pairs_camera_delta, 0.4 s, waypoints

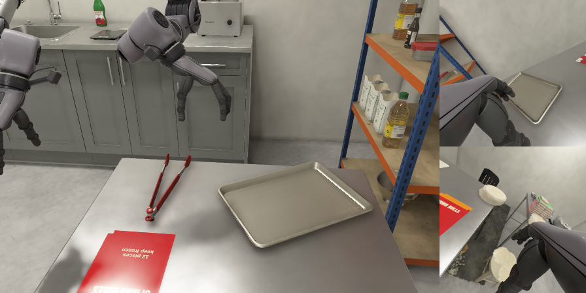R -437 17 742, 1 86 50, -29 48 -83, 96, tips 15 -12 123, 26 105 124, 5 106 125, -16 106 122, -40 102 103. L -40 -74 810, 4 94 33, -100 3 2, 81, tips 15 2 124, 25 -94 126, 5 -95 125, -15 -95 122, -38 -94 107. Base. Camera 554, -1 -86 -50

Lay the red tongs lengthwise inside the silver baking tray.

R: position x=+0 y=+0 z=+0 | L: position x=-63 y=+68 z=+43 rotation rx=-5.2 ry=+5.5 rz=+1.4 grip=-27 thumb thumb_x=+0 thumb_y=-24 thumb_z=+0 index index_x=-2 index_y=+13 index_z=+0 middle middle_x=+0 middle_y=+11 middle_z=+0 ring ring_x=+1 ring_y=+12 ring_z=+0 little little_x=+2 little_y=+10 little_z=+2 | base forward=+0 left=+0 turn_left=+0.0
